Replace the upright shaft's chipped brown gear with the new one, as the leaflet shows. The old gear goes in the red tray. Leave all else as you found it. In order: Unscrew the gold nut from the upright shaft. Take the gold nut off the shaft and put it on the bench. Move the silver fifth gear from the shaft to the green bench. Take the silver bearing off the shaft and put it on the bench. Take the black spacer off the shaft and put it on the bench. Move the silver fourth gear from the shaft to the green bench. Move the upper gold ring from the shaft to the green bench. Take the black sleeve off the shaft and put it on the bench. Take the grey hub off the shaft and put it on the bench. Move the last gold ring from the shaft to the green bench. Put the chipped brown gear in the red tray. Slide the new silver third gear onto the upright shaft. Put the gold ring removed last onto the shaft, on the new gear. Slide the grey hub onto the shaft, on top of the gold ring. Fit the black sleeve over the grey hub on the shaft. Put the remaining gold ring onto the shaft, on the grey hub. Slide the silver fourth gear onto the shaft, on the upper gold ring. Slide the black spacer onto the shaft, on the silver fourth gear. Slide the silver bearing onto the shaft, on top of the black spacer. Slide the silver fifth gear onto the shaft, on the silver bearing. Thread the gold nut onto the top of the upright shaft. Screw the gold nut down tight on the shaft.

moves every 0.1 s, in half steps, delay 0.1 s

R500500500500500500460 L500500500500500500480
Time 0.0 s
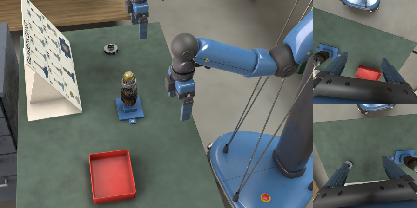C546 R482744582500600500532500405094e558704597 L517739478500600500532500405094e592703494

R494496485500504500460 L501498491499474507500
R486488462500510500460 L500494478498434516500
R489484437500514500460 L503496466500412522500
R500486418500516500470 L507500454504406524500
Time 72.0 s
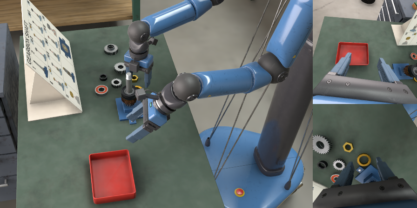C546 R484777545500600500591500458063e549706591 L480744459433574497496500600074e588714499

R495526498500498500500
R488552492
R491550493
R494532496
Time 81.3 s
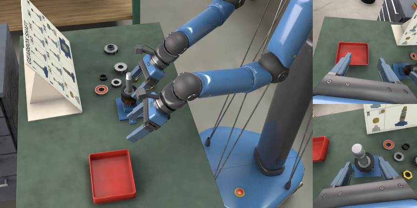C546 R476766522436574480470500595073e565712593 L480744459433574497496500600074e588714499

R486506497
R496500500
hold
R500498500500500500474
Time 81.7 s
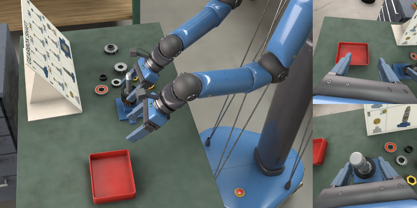C546 R474767521436574480470500595073e564712592 L480743459433574497496500600074e588714499

hold
hold
hold
hold
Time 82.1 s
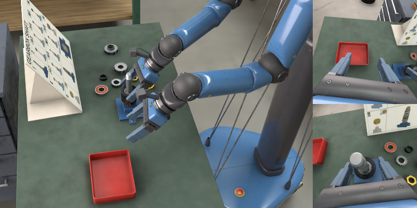C546 R473767521436574480470500595059e564712592 L480744459433574497496500600074e588714499

hold
hold
hold
R501484502
R501464502
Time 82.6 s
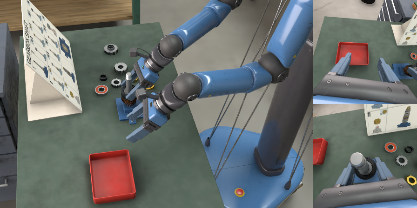C546 R473766521436574480470500595057e564712592 L480744459433574497496500600074e588714499

R501442502
R501428502
R500418500
R500416500
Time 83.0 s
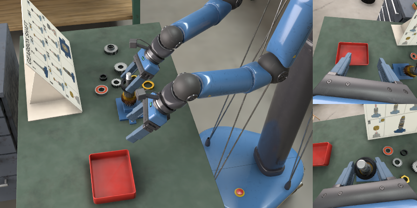C546 R474753521436574480470500595057e564712593 L480744459433574497496500600074e588714499

R499424498
R502438499
R518454506500498500500
R538472512500494500500
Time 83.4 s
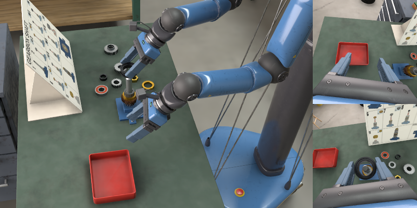C546 R474738521436574480470500595057e564712592 L480744459433574497496500600074e588714499

R559500521500492500500
R570526527501492502500
R565550527501492502500
R554566521500494500500
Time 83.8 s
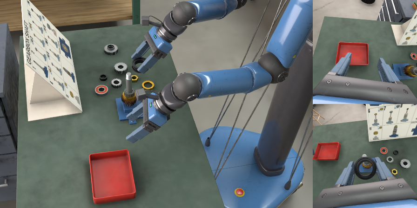C546 R485739525437574477465500594057e571715599 L480744459433574497496500600074e588714499

R543578514499494498500
R531584511500492500500
R523588508500492500500
R518588506500492500500
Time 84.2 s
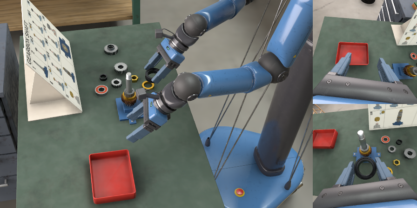C546 R496758529439574473459500591057e580717609 L480744459433574497496500600074e588714499

R515588505498492501500
R510584504498492501500
R505572502500492500500
R503554501500492500500
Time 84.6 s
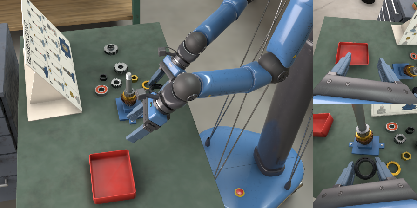C546 R498778530440574469454500589057e580717610 L480743459433574497496500600074e588714499

R502538499
R500524500500498500514
R500510500
hold
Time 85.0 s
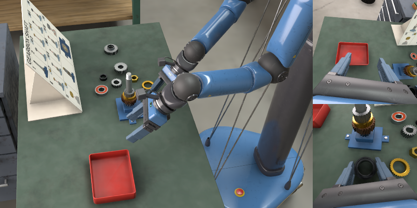C546 R498785530441574467451500587057e579717609 L480744459433574497496500600074e588714499

hold
hold
hold
R500478500
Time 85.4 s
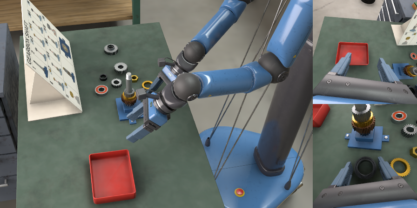C546 R498785530441574467451500587071e580717609 L480744459433574497496500600074e588714499

R499454498500502500500
R492438497500508500500
R482428493500514500482
R468426485500518500500
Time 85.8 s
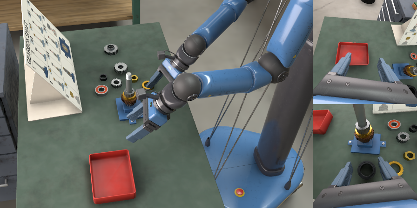C546 R497773529440574470456500590071e580717609 L480743459433574497496500600074e588714499

R457432481500518500500
R445448478502518499500
R435468475500518500500
R434500478500512500500
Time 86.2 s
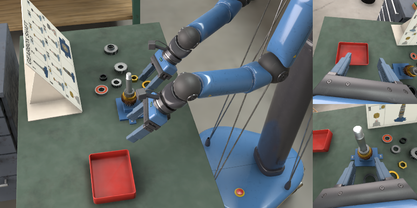C546 R485761524436574479469500595053e572715599 L480744459433574497496500600074e588714499

R440524482
R455524486
R470516491
R485508495
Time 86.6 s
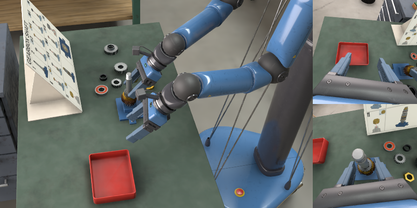C546 R474766521436574481471500596053e564712592 L480744459433574497496500600074e588714499

R497502499
hold
R502500499500500500473
hold
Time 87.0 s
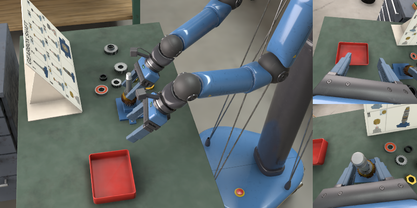C546 R474766521436574481471500596053e564711592 L480744459433574497496500600074e588714499

R498500501
R498500501
hold
hold
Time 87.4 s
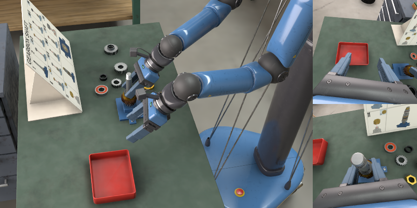C546 R473766521436574481471500596037e563711592 L480744459433574497496500600074e588714499

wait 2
R500484500
R501464502
R501444502
R501432502
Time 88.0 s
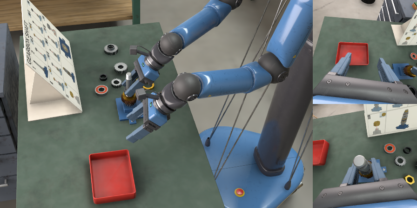C546 R474761521436574480471500596037e564712592 L480744459433574497496500600074e588714499

R500422500
R500420500
R502426499
R503440497500498500500
